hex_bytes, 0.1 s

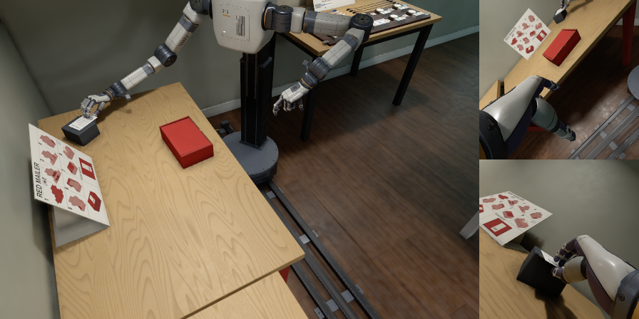R -755 962 1275, -40 57 -72, -28 -82 -50, 9, tips 15 36 125, 21 61 125, 4 58 126, -13 55 122, -28 63 110. L 204 844 1147, 0 100 0, 98 0 20, 96, tips 15 12 123, 23 -102 126, 6 -106 126, -10 -41 66, -21 -39 59. Base. Camera 1041, -1 71 71, 100 1 0

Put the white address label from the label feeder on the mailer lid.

800800800800800800FF98008128008007F18008007EB8018008008007FF7E5800800800800800800800000800800800800800800800800800800800800800800800800800800
